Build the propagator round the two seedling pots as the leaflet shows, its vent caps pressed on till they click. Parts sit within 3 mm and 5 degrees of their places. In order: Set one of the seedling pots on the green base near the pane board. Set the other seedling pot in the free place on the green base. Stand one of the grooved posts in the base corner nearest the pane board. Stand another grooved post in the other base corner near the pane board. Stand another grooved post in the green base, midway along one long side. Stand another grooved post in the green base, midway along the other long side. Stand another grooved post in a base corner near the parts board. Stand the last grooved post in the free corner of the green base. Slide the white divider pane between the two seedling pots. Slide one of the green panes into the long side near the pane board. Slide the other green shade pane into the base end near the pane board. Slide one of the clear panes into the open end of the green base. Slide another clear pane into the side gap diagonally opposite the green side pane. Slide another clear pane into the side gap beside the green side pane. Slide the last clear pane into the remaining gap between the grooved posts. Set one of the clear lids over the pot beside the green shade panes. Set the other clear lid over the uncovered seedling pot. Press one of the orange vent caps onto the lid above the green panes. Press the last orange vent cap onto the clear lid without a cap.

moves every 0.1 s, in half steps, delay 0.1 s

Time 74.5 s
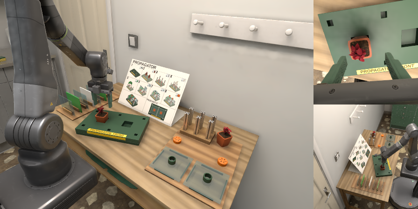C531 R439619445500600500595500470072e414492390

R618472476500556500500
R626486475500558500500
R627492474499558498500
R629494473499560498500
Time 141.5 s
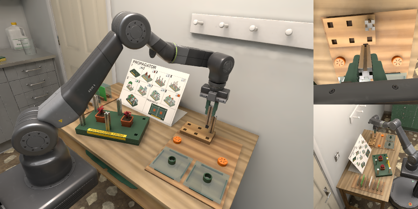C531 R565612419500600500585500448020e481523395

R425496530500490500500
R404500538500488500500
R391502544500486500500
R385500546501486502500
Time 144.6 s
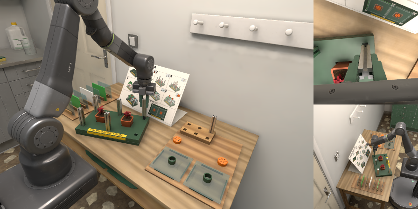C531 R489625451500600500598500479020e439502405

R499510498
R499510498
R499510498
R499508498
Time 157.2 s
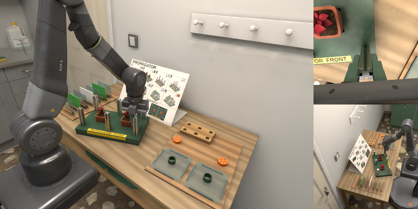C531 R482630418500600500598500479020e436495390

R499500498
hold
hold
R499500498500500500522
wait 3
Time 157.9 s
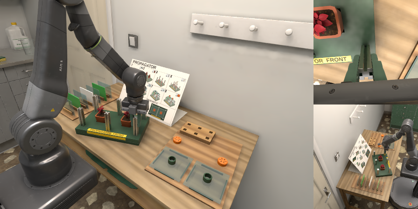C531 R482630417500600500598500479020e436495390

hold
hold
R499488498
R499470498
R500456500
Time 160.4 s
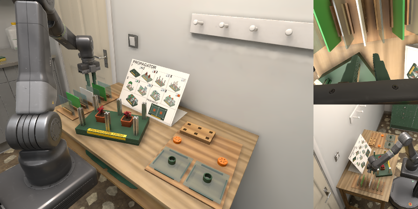C531 R409613490501600499563500578027e402502414

R490498510
hold
hold
hold
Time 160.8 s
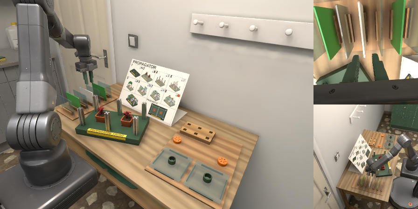C531 R405613494500600500558500581024e401503416

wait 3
R502498496
hold
R502498496
hold
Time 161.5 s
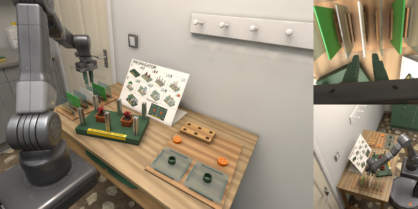C531 R405613494500600500558500581024e401503416

hold
R483512507
R465526516
R457532519
R463526517
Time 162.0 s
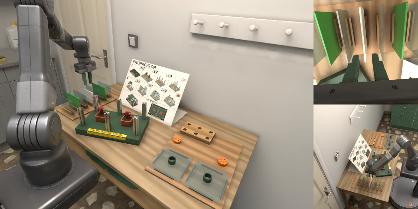C531 R401616496500600499558500581024e399505419

R480514507
R494502499
R500498497
hold
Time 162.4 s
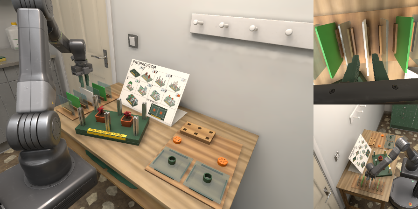C531 R396620498500600500558500581024e396508422

R500502497
R503518498
R503536498
R504552499
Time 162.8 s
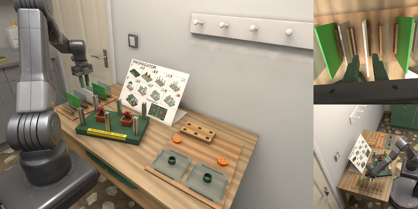C531 R396621498500600500558500581024e396508423

R503558498
R502552496
R502540496
R500520497
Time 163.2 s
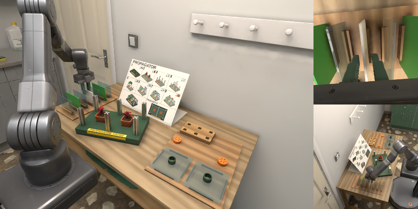C531 R397633498500600499558501581024e395513429

hold
hold
R502498499502498499476
hold
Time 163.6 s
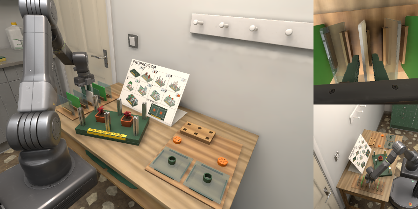C531 R397636498500600500558500581024e395514430

R500498497500500500500
hold
hold
hold
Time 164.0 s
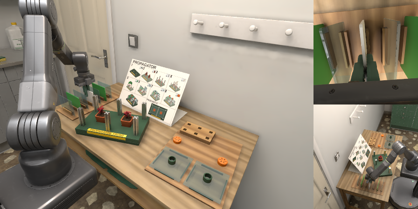C531 R397636498500600500558500581004e395514430

hold
hold
R499474496
R499446496
R499424496
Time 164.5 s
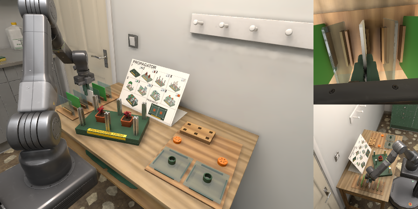C531 R397633498500600500558500581003e395513429

R502410496500502500500
R507400492500504500500
R511402487500506500500
R509420489500506500500
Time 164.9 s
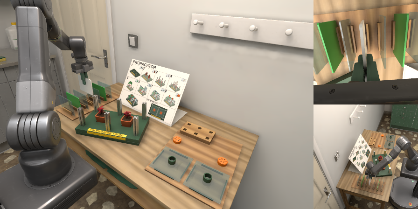C531 R398613497500600500560500580003e397506420

R509444491
R504470495500502500500
hold
hold
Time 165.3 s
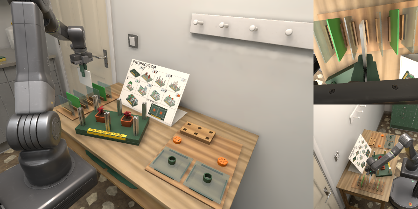C531 R399603496500600500562500579003e399502413

hold
R510484490500504500500
R521468477500512500500
R541462455500524500500
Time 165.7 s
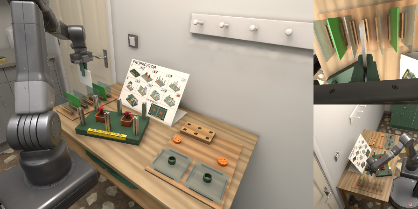C531 R400601495500600500564500577003e399501412

R561466434500536500500
R574476419500546500500
R581484414500550500500
R581490414500550500500
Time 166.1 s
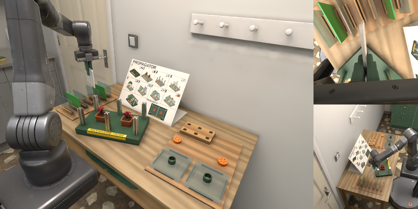C531 R414595480500600500583500555003e405495400

R580492412500550500500
R581492411499550498500
R582494413499550498500
R582496413498550501500
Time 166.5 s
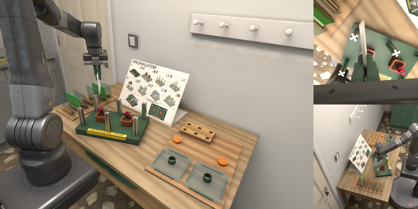C531 R432593461500600500598500520003e410490384

R579500415498550501500
R571514424499544498500
R560528439499536498500
R534536465499520498500
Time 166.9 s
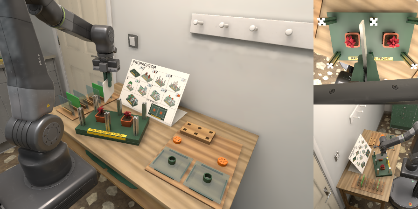C531 R448595444499600500599501484003e413488373

R512538489
R500524500
hold
hold
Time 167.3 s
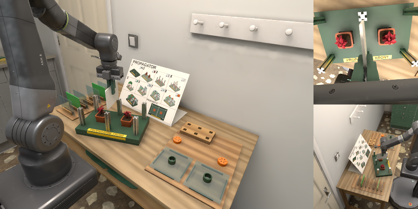C531 R451602441500600500598500479003e414488376

hold
hold
hold
R498500501
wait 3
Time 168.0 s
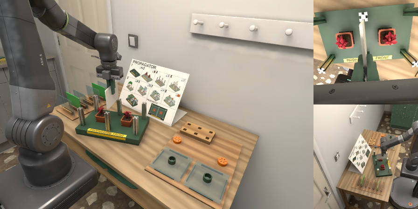C531 R451602441500600500598500479003e414488376

R500502500
R500506500
R499508498
R500510497
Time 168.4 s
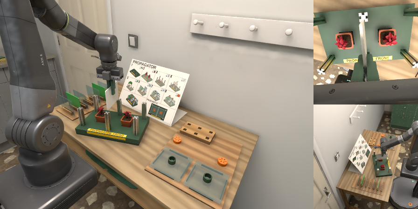C531 R451603441500600500598500479003e415489377

R502510499
R500510500
R499510498
R499508498
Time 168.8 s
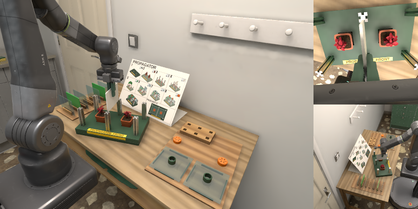C531 R451605441500600500598500479003e415489378

hold
R500502500
hold
hold
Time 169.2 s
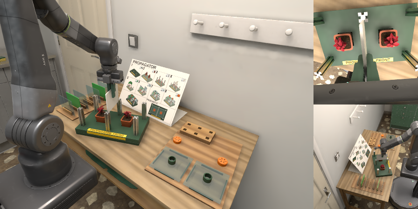C531 R451606441500600500598500479003e415489379

R500518497
R500540497
R500560500
R500568500
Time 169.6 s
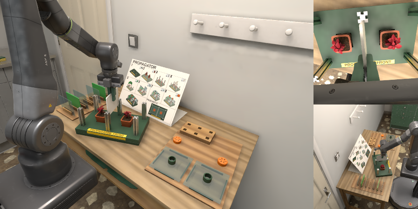C531 R451612441500600500598500479003e416490382

R499568498
R499560498
R499544498
R499528498
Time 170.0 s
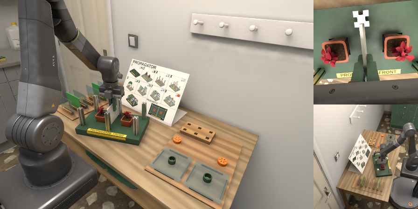C531 R451627441500600500598500479003e420493394

R500512497
hold
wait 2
R500500500500500500521
hold
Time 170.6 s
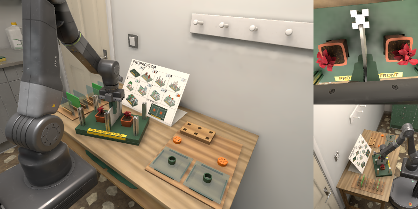C531 R451629441500600500598500479003e421495398

hold
hold
hold
hold
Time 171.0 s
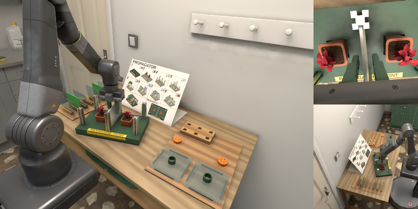C531 R451629441500600500598500479024e421495398

R499488498
R499470498
R499456498
R500448497
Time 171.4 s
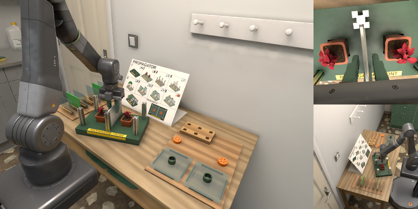C531 R451626441500600500598500479024e420494395

R491444504500496500500
R473444514500488500500
R445456530500474500500
R412474549500456500500
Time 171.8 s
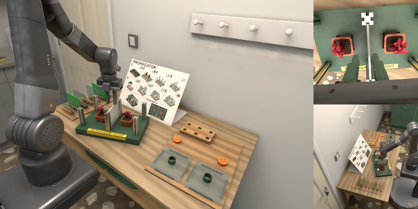C531 R448615443500600500599500483024e416491386

R392490559500446500500
R387498562500444500500
R386502561501444502500
R384502562501444502500
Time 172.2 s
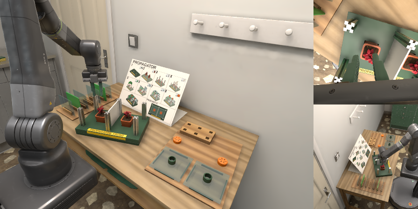C531 R427611455501600500598499520024e410491388

R387504562501444502500
R388506564501444502500
R392512562500446503500
R395520557498450501500
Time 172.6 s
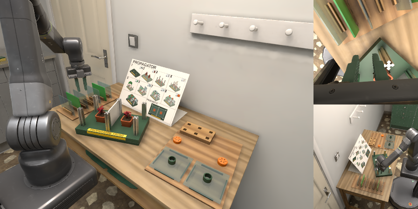C531 R401612469501600500581499559024e401494397

R417528546501460502500
R450534527501474502500
R479528513501488502500
R494514505
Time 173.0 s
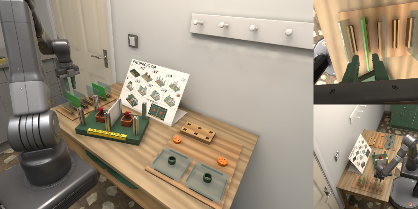C531 R383618479501600499560500580024e392500408

hold
hold
hold
hold
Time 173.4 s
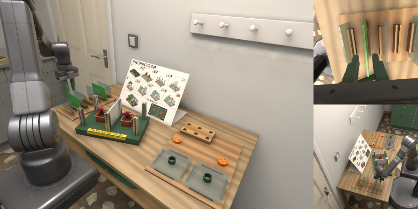C531 R382620480500600500558500581024e391501409

hold
R503498498
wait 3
R503518498
R506538498
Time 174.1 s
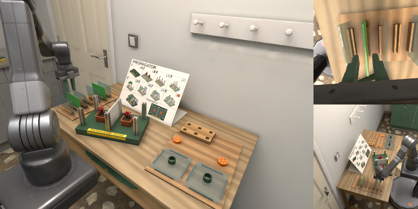C531 R383620480500600500558500581024e391501409

R507552500
R504560499
R503554498
R502540499
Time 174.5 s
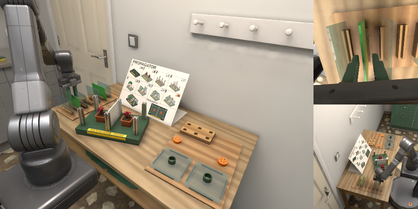C531 R384633480500600500558500581024e389506417

R500520497
hold
hold
R502498499500500500476
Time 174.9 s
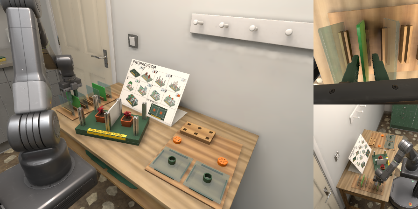C531 R384636480500600500558500581024e388507419

hold
hold
hold
hold
hold
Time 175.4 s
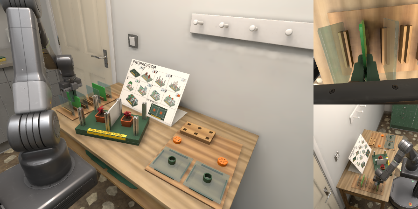C531 R384636480500600500558500581004e388507419

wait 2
R500474497
R500448497
R502424496
R503410498500498500500
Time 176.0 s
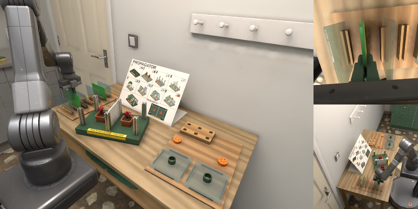C531 R384631480500600500558500581003e390505416

R509402496
R514402495500498500500
R514420495500496500500
R509444496
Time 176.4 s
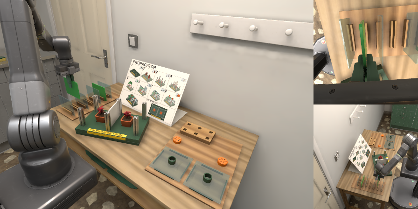C531 R386610479500600500557500582003e394498404

R505472496
R503490498
hold
hold
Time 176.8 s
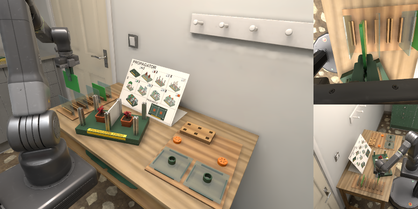C531 R387603479500600500556500583003e396496400

R514482495500498500500
R531464488500494500500
R564460478500486500500
R594466469500480500500
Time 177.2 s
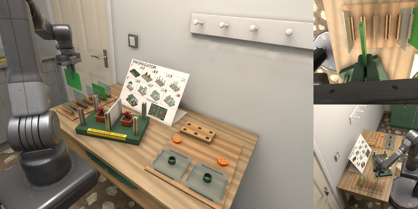C531 R391598477500600500553500585003e398495398

R612476463500478500500
R618484461500476500500
R621492462502474499500
R619496463500474497500
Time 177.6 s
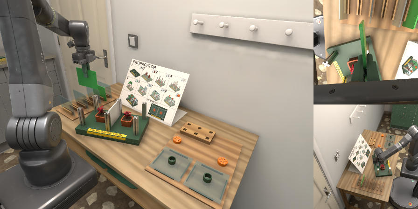C531 R416593470499600500538500593003e406491389

R610510464499476498500
R594524469499480498500
R556536482500488497500
R518540494
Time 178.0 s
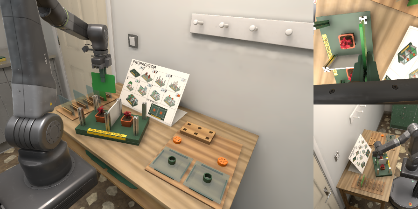C531 R438597463500600500522500598003e412491387

R500526497
R499508498
hold
hold
R499502498
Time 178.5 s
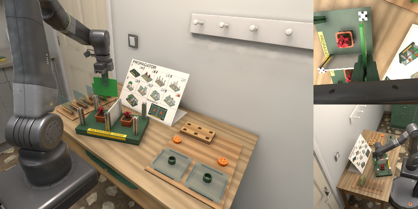C531 R439601462501600500521500598003e413491389

R499506498
R499508498
R499510498
R500510497
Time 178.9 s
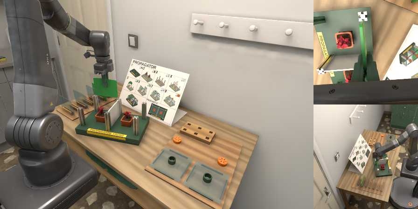C531 R438603463501600500521500598003e413492390

R500510497
R500508497
R499508498
R499506498
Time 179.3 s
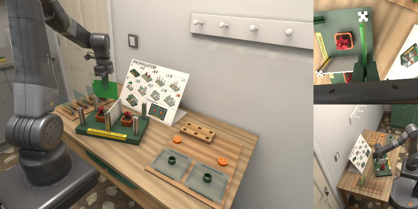C531 R438605462501600500521500598003e413492392

hold
hold
R502518499
R502540499
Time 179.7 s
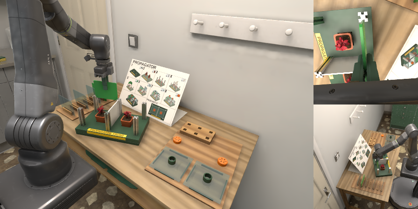C531 R438607462501600500521500598003e414493393

R500560497
R499568498
R499566498
R502558499
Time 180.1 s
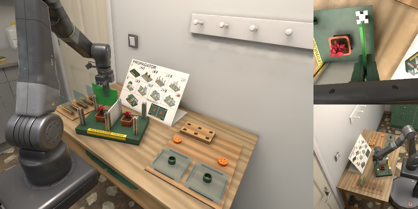C531 R438618462500600500521500598003e414495400

R500544497
R500528497
R499512498
hold
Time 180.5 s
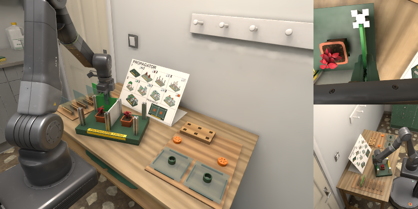C531 R438629462500600500521500598003e415499408

R500500497
hold
R500500497500500500521
hold
hold
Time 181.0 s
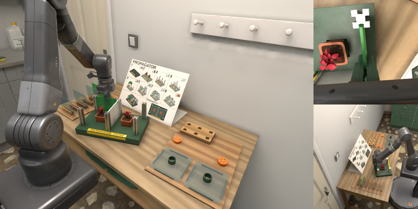C531 R438629462500600500521500598003e415499408

hold
R500496500
R500480500
R500462497
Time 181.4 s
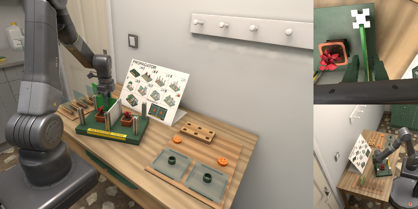C531 R438629462500600500521500598024e415499408

R500450497
R498446501
R492444513500504500500
R482446533498508501500
